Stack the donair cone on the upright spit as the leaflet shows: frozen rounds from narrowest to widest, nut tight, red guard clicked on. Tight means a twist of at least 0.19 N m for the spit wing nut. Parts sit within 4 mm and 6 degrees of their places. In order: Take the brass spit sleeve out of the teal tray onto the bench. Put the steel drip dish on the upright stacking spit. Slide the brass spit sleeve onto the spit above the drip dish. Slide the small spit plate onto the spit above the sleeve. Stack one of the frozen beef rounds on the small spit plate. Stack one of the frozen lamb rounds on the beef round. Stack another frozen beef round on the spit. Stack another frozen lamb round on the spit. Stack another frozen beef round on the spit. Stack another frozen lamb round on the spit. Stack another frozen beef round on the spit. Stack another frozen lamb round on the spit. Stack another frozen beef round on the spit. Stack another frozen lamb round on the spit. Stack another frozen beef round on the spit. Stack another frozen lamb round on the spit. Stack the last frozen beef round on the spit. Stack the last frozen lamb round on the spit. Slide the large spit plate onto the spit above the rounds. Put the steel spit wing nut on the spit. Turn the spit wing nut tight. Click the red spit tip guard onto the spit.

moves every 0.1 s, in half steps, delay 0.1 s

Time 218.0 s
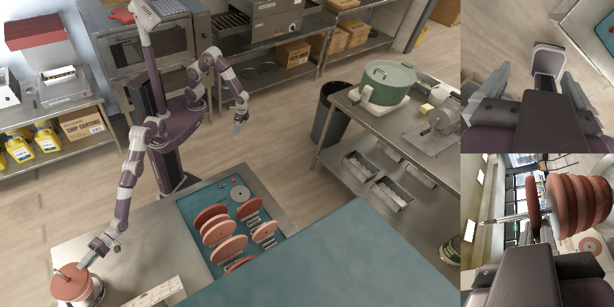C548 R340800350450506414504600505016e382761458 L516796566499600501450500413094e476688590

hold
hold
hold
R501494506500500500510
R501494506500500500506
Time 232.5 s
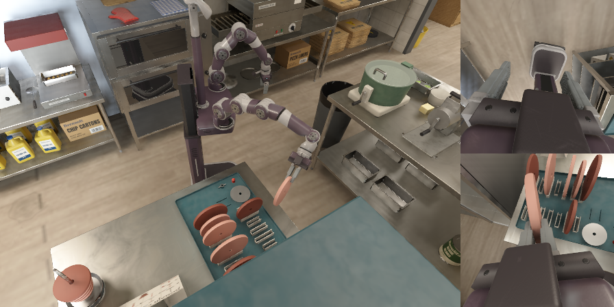C548 R571763443457564437418500557016e543720522 L554796671499600500517500401094e506687664

B480498519
B491499508
B494498503
B487495503
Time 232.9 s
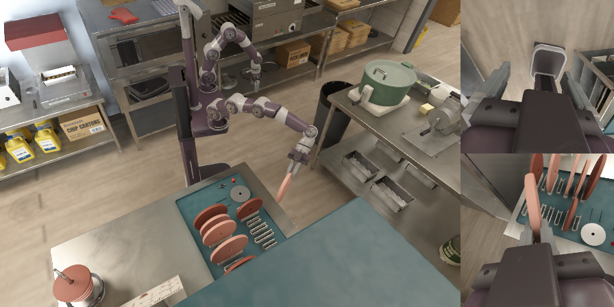C548 R572763446460564435415500553016e540720523 L544796673499600500522500402094e498687664

B477491505
B467487507
B459483508
B452480510
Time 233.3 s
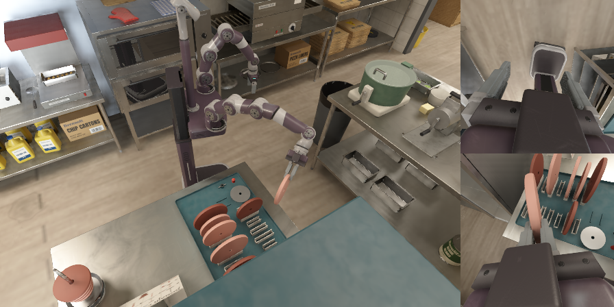C548 R567763443460564434414500551016e533719519 L536796669499600500523500403094e488687659

B446478512
B442477513
B440476513
B439475513
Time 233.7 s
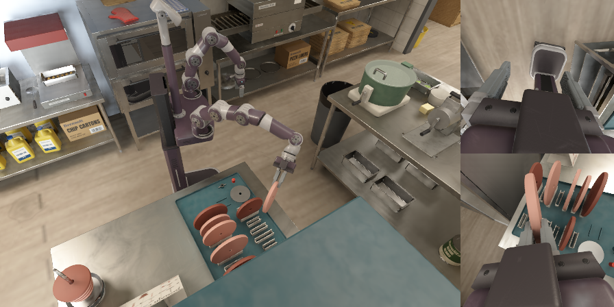C548 R550763430463564433412500548016e511720504 L509796656499600500527500404094e460687642

B439475513
R499496502 B441476513
B445478512
B451480511
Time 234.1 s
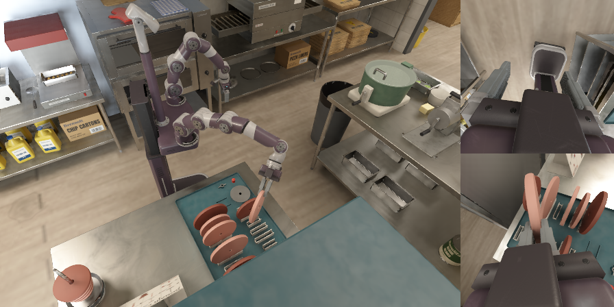C548 R533763417466564432410500544016e492720490 L484796641499600500531500405094e436687626

B458482510
B465486508
B474490505
B484494503
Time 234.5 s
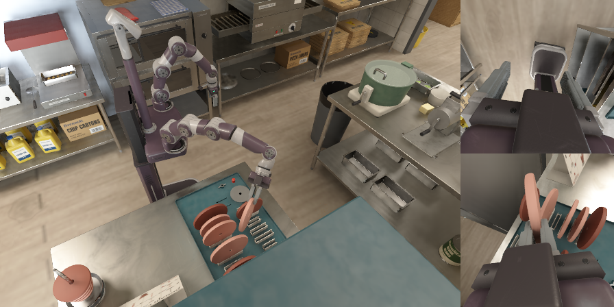C548 R524763409468564431409500542016e483720483 L469796632499600500533500406094e424687617

hold
hold
hold
hold
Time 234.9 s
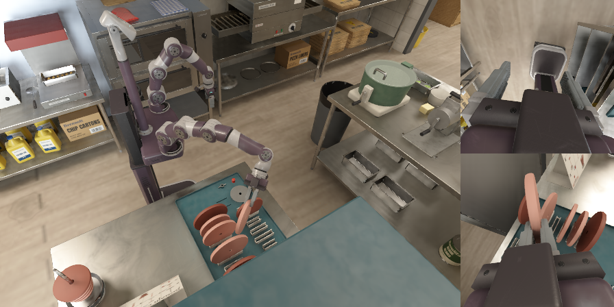C548 R521763408468564430409500542016e480720481 L465796630499600500534500406094e421687615

hold
hold
hold
hold
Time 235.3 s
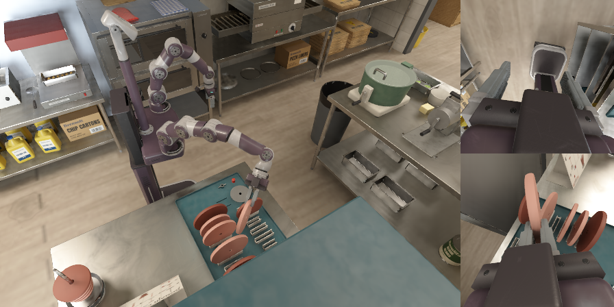C548 R521763408468564431409500542016e480720481 L465796630499600500534500406094e421687615

hold
hold
R466492480496498507500
R433490457494496516500
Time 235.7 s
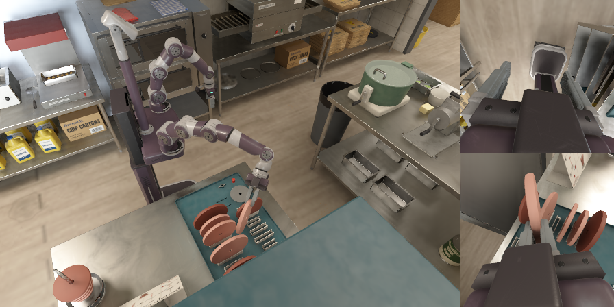C548 R521763407468564430409499541016e479718480 L465796630499600500534500406094e421687615

R414488448493494520500
R409486443491494521500
R405486444491496523500
R405486444494498524500
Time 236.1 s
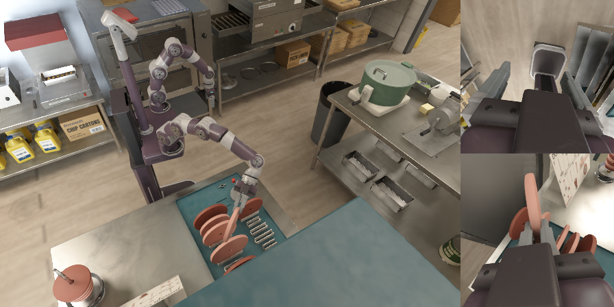C548 R505762396463555425408490538016e472713477 L465796630499600500534500406094e421687615

R404486446494498526500
R402488449494498526500
R399488452496500526500
R399486452498500525500
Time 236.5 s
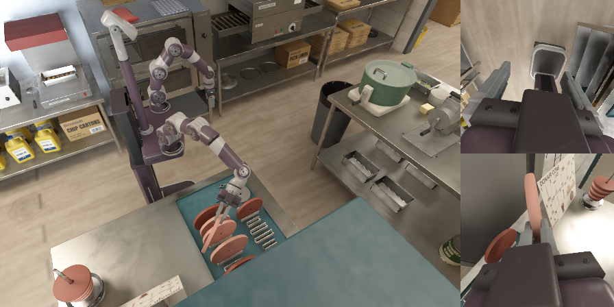C548 R485760384456544422410474537016e464710472 L465796630499600500534500406094e421687615

R397486454499502527500
R398486456499502527500
R396488459501502527500
R395488461501502529500
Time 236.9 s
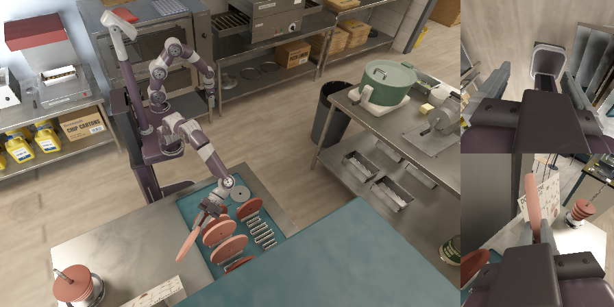C548 R463758373448534422417458537016e456708466 L465796630499600500534500406094e421687615

R395488463503504528500
R394488465505506528500
R395488467505504528500
R393488470505504528500
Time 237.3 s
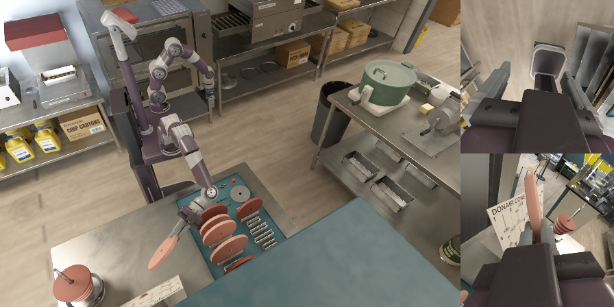C548 R438756363439524425430439537016e445709459 L465796630499600500534500406094e421687615

R392488472507506527500
R392488474509506529500
R393488476509506529500
R393488478511506528500
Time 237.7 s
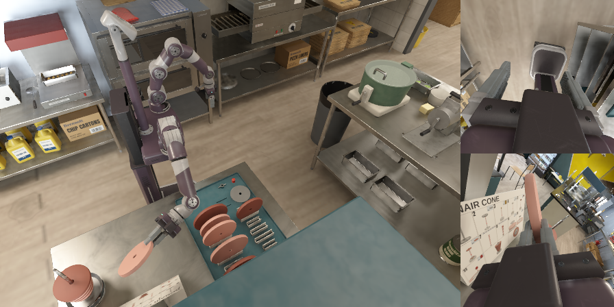C548 R415754356432516428446423534016e436711453 L465796630499600500534500406094e421687615

R392490480513506528500
R390490483513506526500
R391490487513506526500
R392488489515506527500
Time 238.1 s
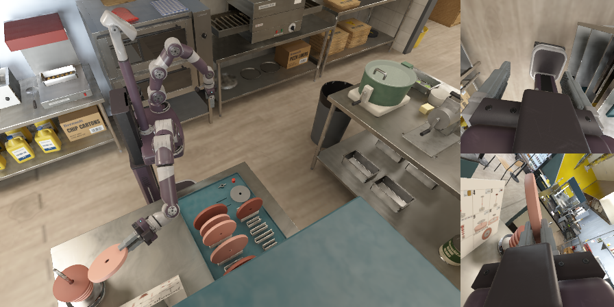C548 R392753351427509432463411527016e425714449 L465796630499600500534500406094e421687615

R392490489517508527500
R390488491517508525500
R391490495519506524500
R392490497521506524500
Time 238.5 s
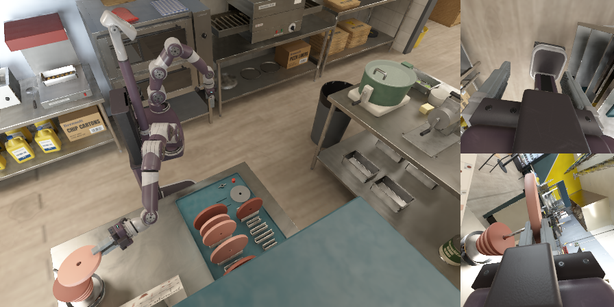C548 R368751348423504437482403516016e414718445 L465796630499600500534500406094e421687615

R392492499521506524500
R401500499518506522500
R436522502510504516500
R474540505504502509500
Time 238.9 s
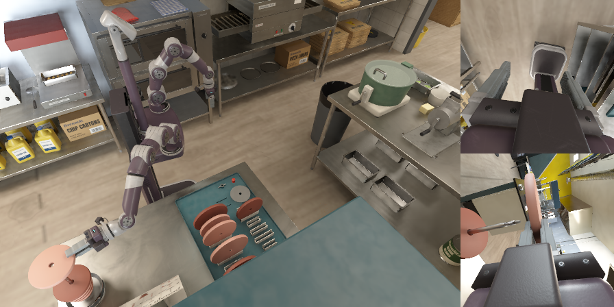C548 R348751346420502440496400502016e406723443 L465796630499600500534500406094e421687615

R497528503
hold
hold
hold
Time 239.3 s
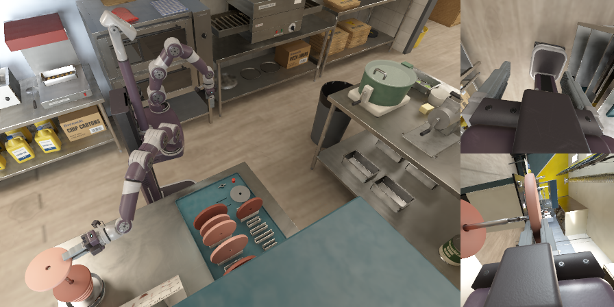C548 R345758346420501441499400499016e404728441 L465796629499600500534500406094e421687615

R499496504
hold
R500504506
R501516512497500503500
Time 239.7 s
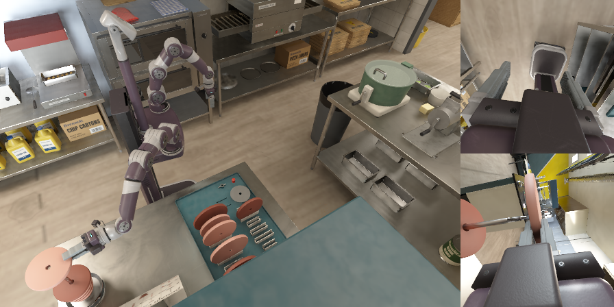C548 R344758346420501441499400500016e404728442 L465796630499600500534500406094e421687615

R499528513
R500536508
R501548506
R501568504
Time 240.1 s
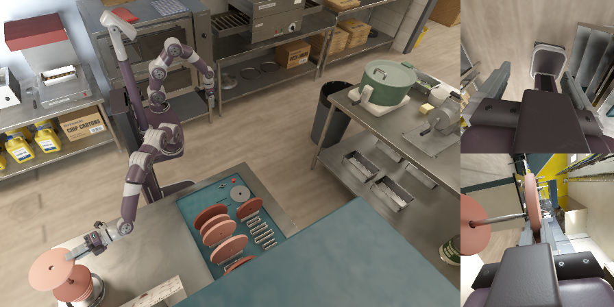C548 R344765348419500441500400501016e403733440 L465796630499600500534500406094e421687615

R501584504
R501590506
R501584506501500498500
R501570506503500495500
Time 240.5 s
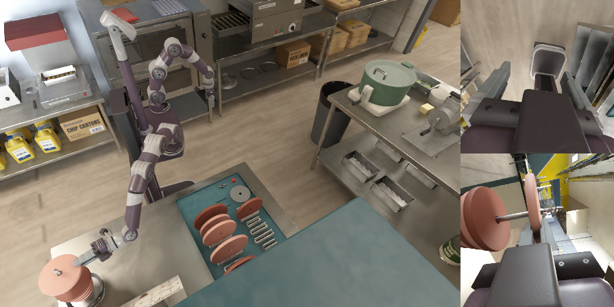C548 R344782348420499441500400501016e403744438 L465796630499600500534500406094e421687615

R501554506503500495500
R501546506505500495500
R501530506505500495500
R501510506
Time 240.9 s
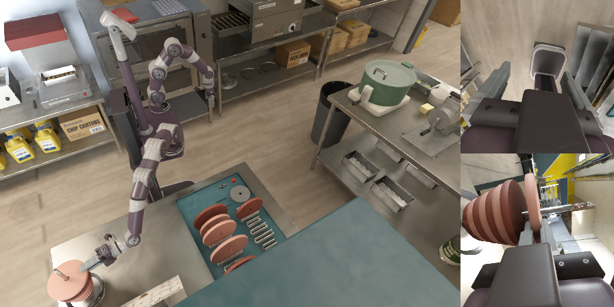C548 R344797348420506440495400497016e402753437 L465796630499600500534500406094e421687615

hold
hold
R501498506500502500510
R501498506500502500506
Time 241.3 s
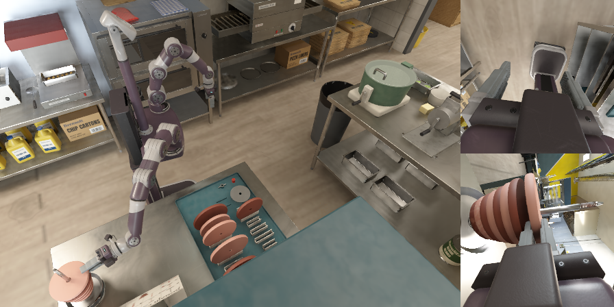C548 R344798348420507440494400496025e402754437 L465796630499600500534500406094e421687615

hold
hold
R511496512500500500500
R531494525
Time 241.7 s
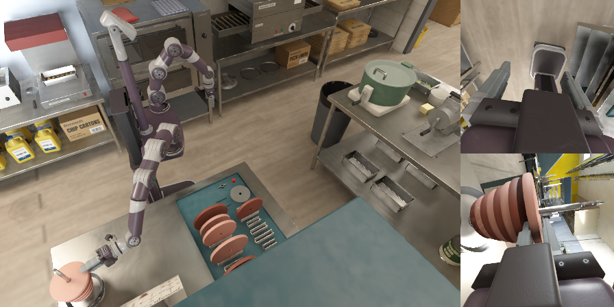C548 R344798348420507441494400496022e402754437 L465796630499600500534500406094e421687615

R551486538500500500508
R566472547
R571464542495494497500
R571466525486482495500
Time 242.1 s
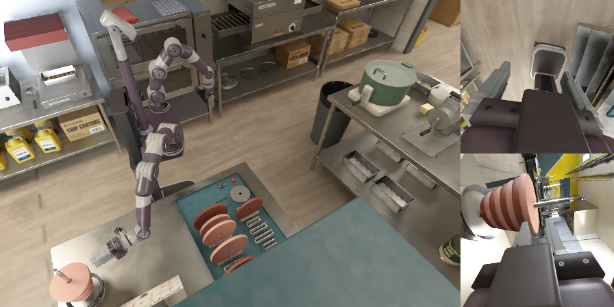C548 R356795356421507440494400497030e408744438 L465796630499600500534500406094e421687615

R568474514482474494500
R564480508480470493500
R563480504479468491500
R565480504481466490500e507488521 Le502500500
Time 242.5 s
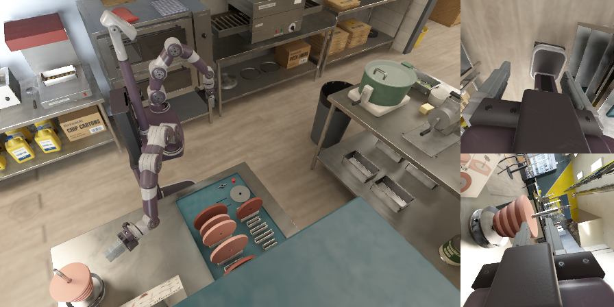C548 R371789359434501425489401508030e412734442 L465796630499600500534500406094e421687615

R566482508482466492500
R567482510483466490500
R568484509485466489500
R568484509487466489500
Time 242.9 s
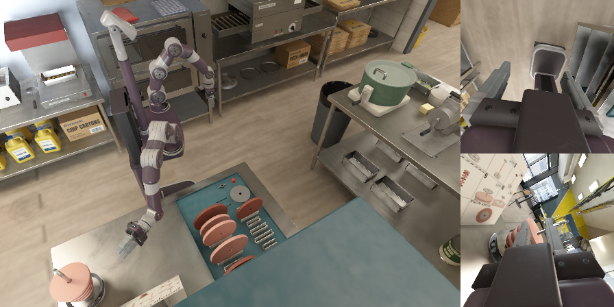C548 R387785361457494410477404518030e414730447 L465796630499600500534500406094e421687615

R569484513489464488500
R570486515488464487500
R570486517490464486500
R570488517495462487500
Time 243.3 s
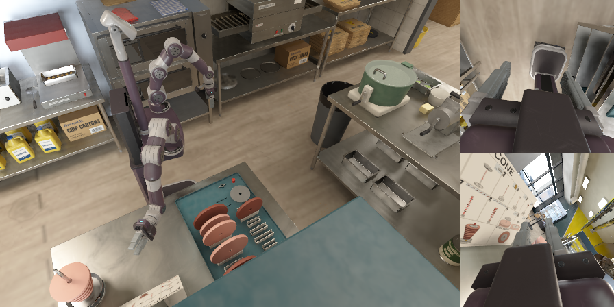C548 R400783363478489403465408518030e415728449 L465796630499600500534500406094e421687615

R571488519497462486500
R571490521498462486500
R570490521501464487500
R564492523503466489500
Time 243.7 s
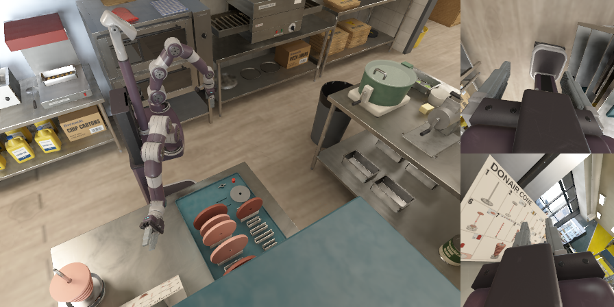C548 R417781368506489401451413507030e415725452 L465796630499600500534500406094e421687615

R559494522506468490500
R557494522506468490500
R560496526508468490500
R565496529510466491500
